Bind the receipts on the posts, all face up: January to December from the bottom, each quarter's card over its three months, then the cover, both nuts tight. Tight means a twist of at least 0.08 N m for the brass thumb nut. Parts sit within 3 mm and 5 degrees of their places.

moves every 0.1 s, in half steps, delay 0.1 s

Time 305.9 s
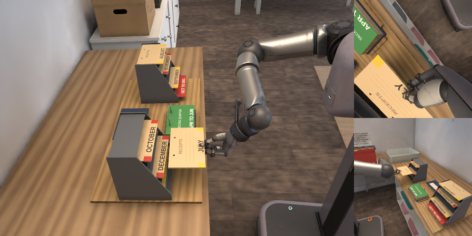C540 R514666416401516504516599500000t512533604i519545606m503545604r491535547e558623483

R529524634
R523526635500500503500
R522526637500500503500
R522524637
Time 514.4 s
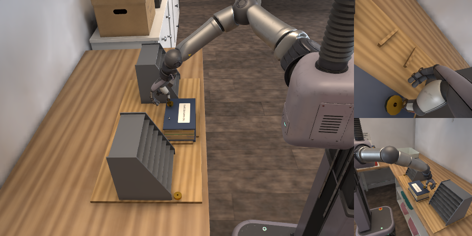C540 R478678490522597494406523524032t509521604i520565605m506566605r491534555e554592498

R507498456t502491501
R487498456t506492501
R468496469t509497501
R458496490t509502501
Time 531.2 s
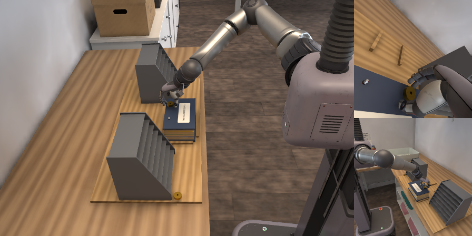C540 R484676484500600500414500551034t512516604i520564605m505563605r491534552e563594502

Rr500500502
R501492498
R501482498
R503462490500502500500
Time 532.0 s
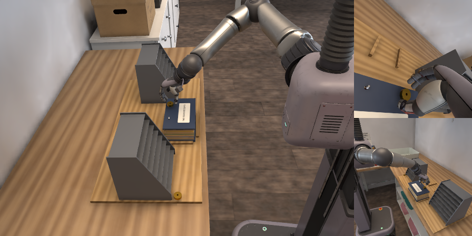C540 R485668479500600500417500556034t512516605i519563606m505563605r491534556e564592502

R536474344500554500500e390460433
R537484332501560498500e368466410
R536490326501560498500
R530494322500562500500
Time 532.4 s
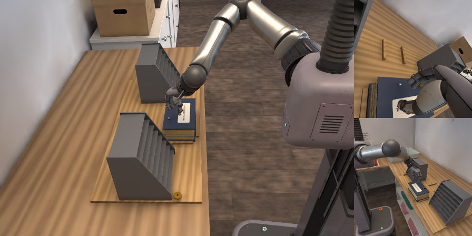C540 R490664456500600500436500577034t512516605i520563606m505563605r491534556e549585493

R521496320500562500500
R512498319500564500500
R502500319500564500500
R493504318500564500500
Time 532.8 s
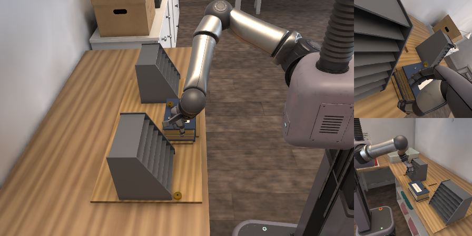C540 R493663429500600500466500594034t512516605i520563606m505563605r491534556e528584471

R488512319500564500500e443536316
R485530326498560499500
R486552342497554500500
R490576384499540502500
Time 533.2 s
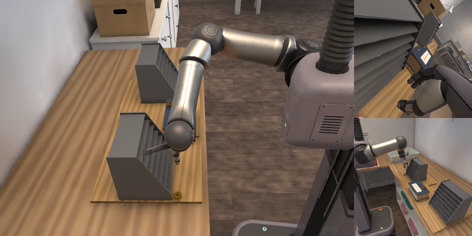C540 R492666401501600501500499600034t512516605i520563606m505563605r491534556e518590442

R494590429499524502500
R498586469499512502500
R498570489
R500544497
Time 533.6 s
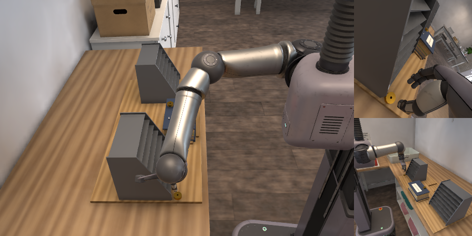C540 R491679389501600500515500599034t512516605i520563606m505563605r491534556e517602425

hold
hold
hold
hold
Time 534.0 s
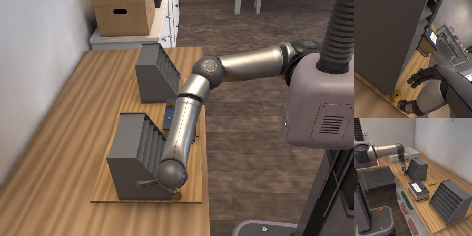C540 R491684389500600500515500599034t512516605i520563606m505563605r491534556e517606424

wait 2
R500516500
R501534498502498501500
R501544498
R501544498
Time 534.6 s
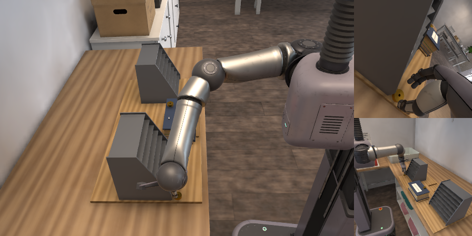C540 R490686389500600500515500599034t512516605i520563606m505563605r491534556e517607424

R500536500500500500500
R502530501
R503522500
R503514500
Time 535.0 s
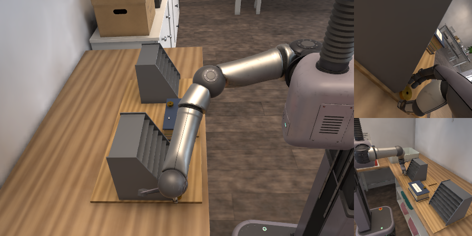C540 R490693389500600500515500599034t512516605i520563606m505563605r491534556e517612422

R501508498
hold
hold
hold
Rt500505500i500495500m500496500
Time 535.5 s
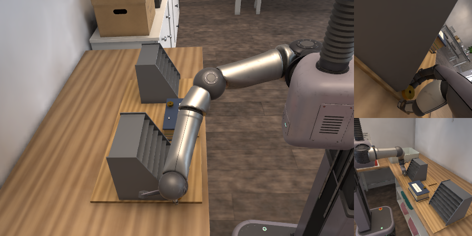C540 R491694388500600500514500599034t512516605i519563606m505563605r491534556e518613421

Ri500494500m500495500
Rt500505500i500493500m500495500
Rt500505500i500493500m500495500
Rt500505500i500493499m500495500
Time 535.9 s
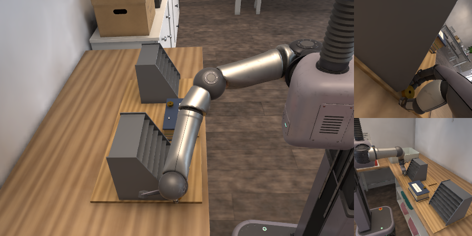C540 R490694389500600500515500599024t512521605i520558606m505557605r491534556e518613421

Rt501500500i500492499m500499500
Rt500503499i500497499m500499499
Rt501509498i499496499m500497499r500500499
Rt501515496i499494498m500494498r500500497
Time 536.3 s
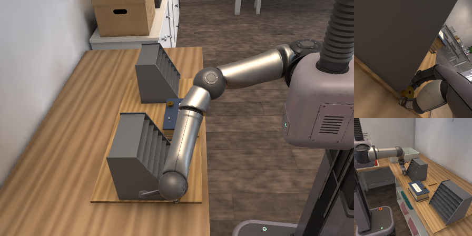C540 R491694388500600500515500599021t512521605i520554606m505556605r491534556e518613421

Rt501512497i499495498m500495498
Ri499494498r500500498
Rr500500498
Rr500500498
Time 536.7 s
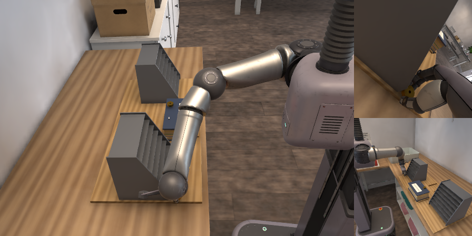C540 R490694388500600500514500599019t512523604i520554605m506555605r491534553e518613421

hold
Rt502511497r500500498
Rr500500498
Rt502512497r500501498
Ri499493498r500501498
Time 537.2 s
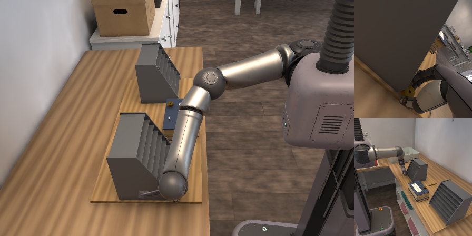C540 R490694388500600500514500599019t513523604i520554605m506555605r491534549e518613421

R502496501m499495498
R502486501r500501498
R502472501t501513496
R501450498i499492498
R501428498
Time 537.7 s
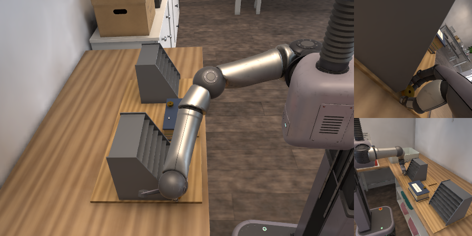C540 R490693389500600500515500599018t513523604i520554605m505555605r491536547e517612422

R500400500t501513496m500495498
R501384506500498500500
R506382529500484500500t502514496m500494498
R511394560500468500500
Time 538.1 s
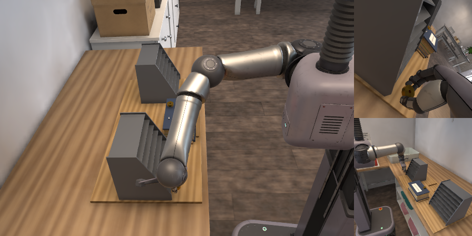C540 R490679389500600500514500599018t512524604i520554606m505555605r491536547e517603425

R517420593500450500500
R517448616500438500500
R518472629501432498500
R518486632501428498500
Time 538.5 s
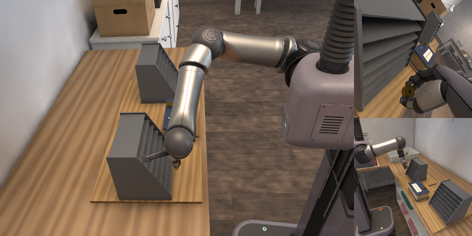C540 R492665401499600500492500600018t513524604i520554606m505555605r491536547e518589440

R513492633501428498500
R508496632500428500500
R500500633500428500500
R493502633500428500500
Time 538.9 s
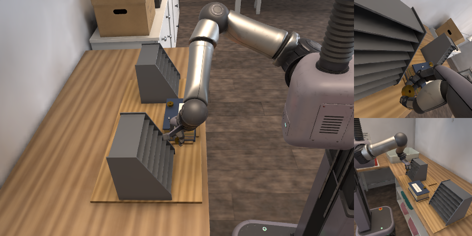C540 R493664419500600500459500591018t513524604i520554606m505555605r491536547e525581462

R483506633500428500500
R476508633502428501500
R470510631502428501500e622526615
R468512627502430501500e616534596
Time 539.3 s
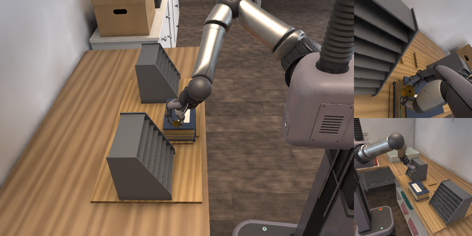C540 R490664443500600499424501565018t513524604i520554606m505555605r491536547e541580484

R469514615502438501500e601536575
R473516599502448501500e577530551
R481522568502462501500e547526531
R488526541502476501500
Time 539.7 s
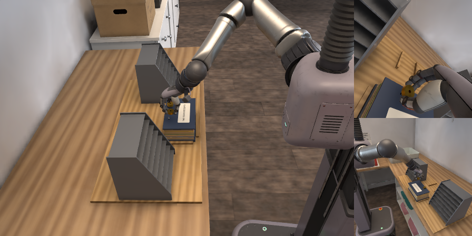C540 R485667462500600499406500535018t513524604i520554606m505555605r491536547e557585497

R496522519
hold
Rt501514496i498491497
hold
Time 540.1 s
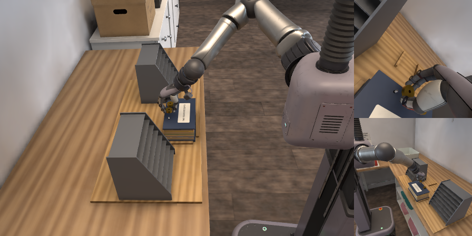C540 R484670468500600500403500525018t513524604i520554606m505555605r491536547e560587499

hold
R497504490
R494510481
R495514479
R496514482
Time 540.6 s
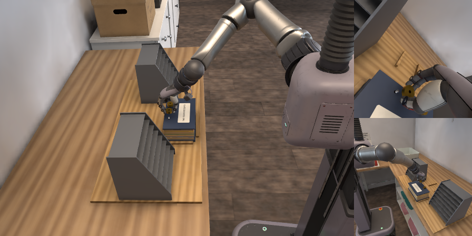C540 R483671467500600500403500525018t512524604i520554605m505555605r491536547e559587499

R498512489
R500510493
R501508496
R501508498
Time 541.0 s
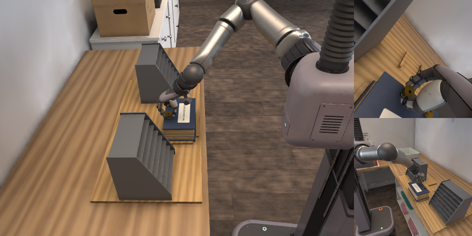C540 R483674465500600500403500525018t512524604i520554605m505555605r491536547e556588498

R501508498
R501506498
hold
hold
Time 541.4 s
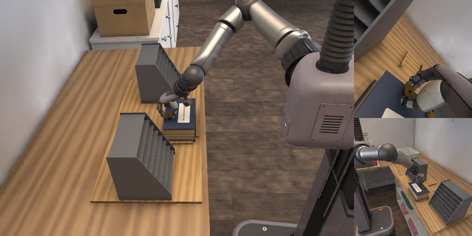C540 R483675465500600500403500525018t512524604i520554605m505555605r491536547e555589498

hold
Rt501507498i499496499m500497499
Rt501500500i500499500m500499500
Rt500499500i500501500m500502500
Rt500498500i500503500m500503500
R501500498t500497500i500504500m500504500
Rt500492500i500509500m500508500r500499502
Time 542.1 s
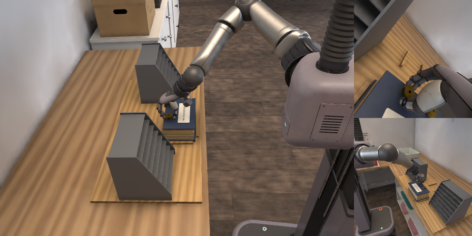C540 R483675465500600500403500525023t512521604i520557606m505557605r491536547e555589498

Ri500509500m500508500r500499504
Rr500499504
Rr500499505
Rr500499505
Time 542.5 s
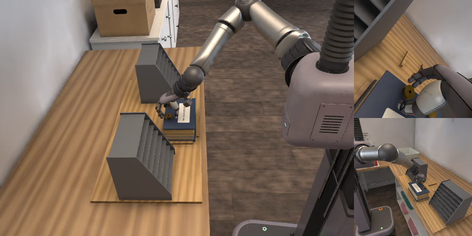C540 R483675465500600500403500525039t512514604i520566606m505565605r491535551e555589498

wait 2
Rr500500501
hold
R498500499499500494500
R494502501496500485500
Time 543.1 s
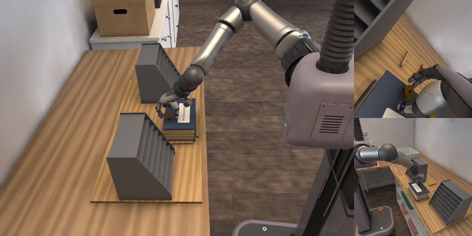C540 R483675465500600500403500525040t512513604i520566606m505566605r491534555e555589498

R488508503495500472500
R482512504492500463500e452474463
R475510497491500464500e448480460
R467506484
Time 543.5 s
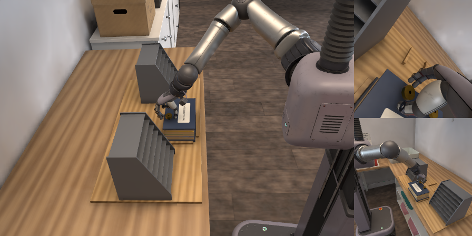C540 R482676466509600498403509525040t512513604i520566606m505566605r491534555e551586494

R460500481
R455498487t501501500
R456496506t502504500
R465498524t500507500
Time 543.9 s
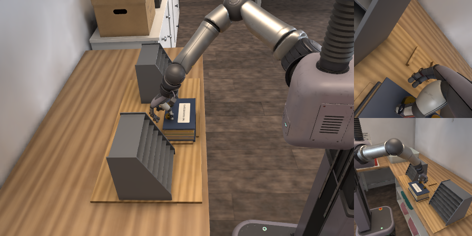C540 R477678464522597495406523524046t513508605i520566606m505566605r491534555e543585489

R485498538t498508500
R507500542t495507500
R529500535500500500500t493503499
R543500519t493499499
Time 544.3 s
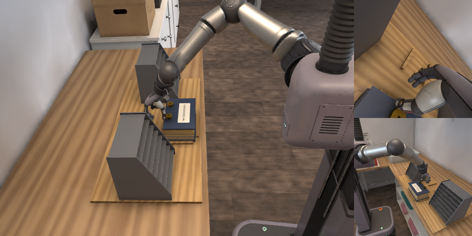C540 R473677468522597495406522524037t517517605i520566606m505566605r491534555e543586489

R545500496t495496500
R537500472t497493501
R518500458t500492501
R497498453t503493501
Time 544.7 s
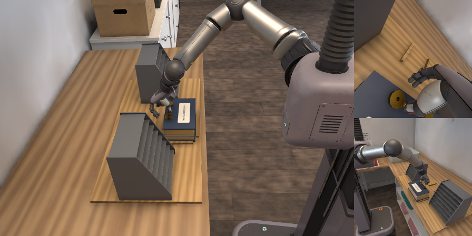C540 R478677470522597494406523524035t508518604i520566606m505566605r491534555e547585491

R478498462t506495501
R461498479t508500500
R459498502t508504500
R465498524t505508500
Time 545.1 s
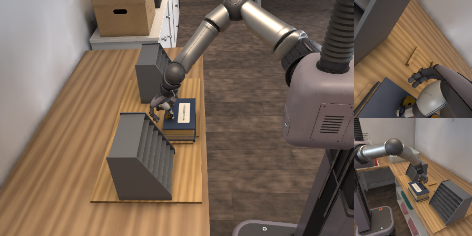C540 R477678464522597495406523524049t511505604i520566606m505566605r491534555e543585489

R485498538t501509500
R507498542t497509500
R527500534t494506500
R543502519t492502500
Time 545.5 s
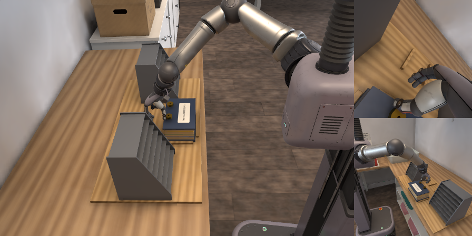C540 R473677467522597494406523524038t521515604i520566606m505566605r491534555e543586488

R545502496t491497500
R542502473t493492501
R520500458t497489501
R498498454t501489501
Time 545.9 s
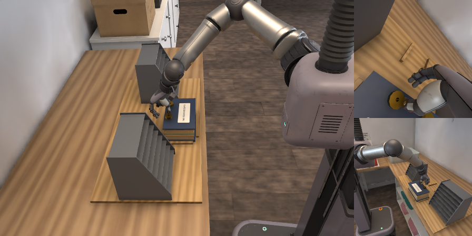C540 R477677470522597494406523524031t510522603i520566606m505566605r491534555e547585491

R476498461t506492501
R461498479t509498501
R459498502t509503500
R465498524t505508500
